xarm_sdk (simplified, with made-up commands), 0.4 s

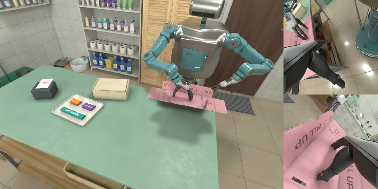R 513 -1 795, 10 3 -100, -9 100 2, 96, tips 16 -9 122, 21 106 124, 4 107 125. L 341 277 801, -7 18 -98, -33 92 20, 96, tips 15 13 123, 27 -144 97, 4 -153 103. Base. Camera 1382 25 1465, -73 -28 -63, -38 92 3
right.set_servo_cartesian([513.2, -1.5, 795.2, 179.0, 5.6, -174.7])
right.set_gripper_position(850)
right.move_thumb(15.6, -9.5, 122.4)
right.move_index(21.2, 106.0, 124.1)
right.move_middle(4.2, 107.2, 125.4)
left.set_servo_cartesian([340.8, 276.6, 800.6, 168.7, -0.1, -160.3])
left.set_gripper_position(850)
left.move_thumb(14.9, 12.7, 122.8)
left.move_index(26.9, -143.7, 96.7)
left.move_middle(4.5, -152.9, 103.1)
base.move(0.0, 0.0, 0.0)

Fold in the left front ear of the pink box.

right.set_servo_cartesian([511.7, -2.3, 787.9, 179.9, 5.1, -174.7])
right.move_thumb(17.1, -7.4, 123.2)
right.move_index(21.1, 105.1, 124.1)
right.move_middle(4.9, 104.7, 126.6)
left.set_servo_cartesian([403.1, 271.0, 815.5, 170.3, 0.1, -164.4])
left.move_thumb(14.8, 12.7, 122.9)
left.move_index(27.0, -143.5, 96.2)
left.move_middle(3.8, -158.7, 94.2)
base.move(0.0, 0.1, 0.0)
